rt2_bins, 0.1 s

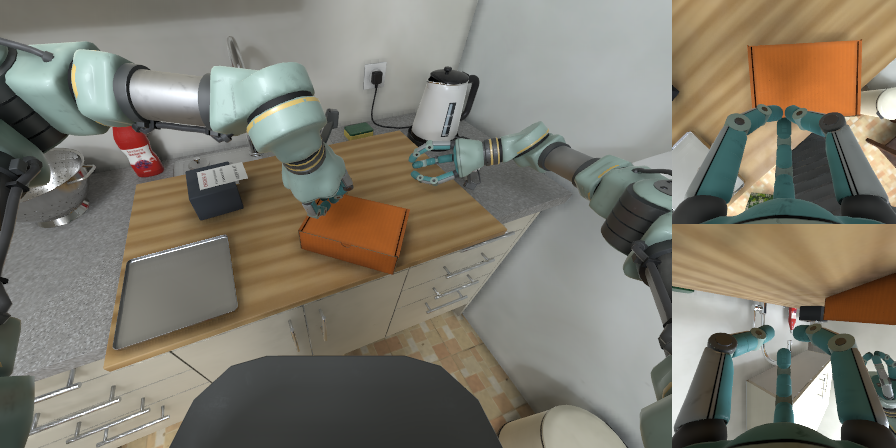R 681 -205 123, 25 88 -40, -81 42 42, 26, tips 0 -21 147, 18 10 147, -18 10 147. L 482 15 189, 42 -17 -89, 9 -97 23, 4, tips 0 10 146, 8 -5 147, -9 -5 146. Base. Head 0 47. Camera 107 -2 526, 68 0 -73, 0 -100 0

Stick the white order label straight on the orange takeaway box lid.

0 128 128 128 128 128 128 209 128 128 128 128 128 128 128 128 128 128 128 128 128 128 128 247 128 128 128 128 128 128 128 128 128 128 128 129 128 128
